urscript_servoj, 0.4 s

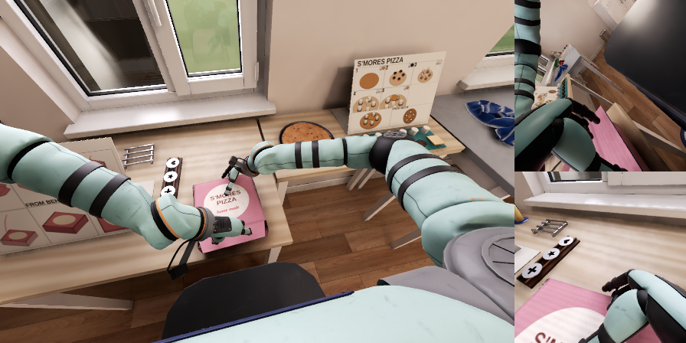R joints 60 38 -81 93 67 -40 105, 449 14 926, -30 65 -69, 93 4 -37, 60, tips 13 -10 103, 13 89 104, 5 36 63. L joints 93 42 -112 138 37 -41 69, 244 8 993, 8 0 -100, -6 100 -1, 48, tips 13 2 104, 12 -81 105, 5 -37 62. Torso joints 359. Base. Head -12 52. Camera 81 -17 1481, 58 -13 -81, -21 -98 1
servoj([1.0538, 0.6714, -1.4058, 1.6312, 1.1613, -0.7006, 1.8357]) # right
rq_move(64) # right
set_thumb([0.013, -0.010, 0.103]) # right
set_index([0.013, 0.089, 0.104]) # right
set_middle([0.005, 0.036, 0.063]) # right
servoj([1.6217, 0.7359, -1.9496, 2.4045, 0.6388, -0.7162, 1.2053]) # left
rq_move(103) # left
set_thumb([0.013, 0.002, 0.104]) # left
set_index([0.012, -0.081, 0.105]) # left
set_middle([0.005, -0.037, 0.062]) # left
set_torso([0.359])
set_base([0.000, 0.000, 0.0000])
set_head([-0.2087, 0.9085])

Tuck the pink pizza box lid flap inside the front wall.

servoj([1.0258, 0.6695, -1.3911, 1.6469, 1.0755, -0.7000, 1.8581]) # right
rq_move(65) # right
set_thumb([0.012, -0.010, 0.103]) # right
servoj([1.4682, 0.6842, -1.9564, 2.3591, 0.5315, -0.8151, 1.2140]) # left
rq_move(102) # left
set_middle([0.005, -0.036, 0.062]) # left
set_base([0.000, 0.000, -0.0001])
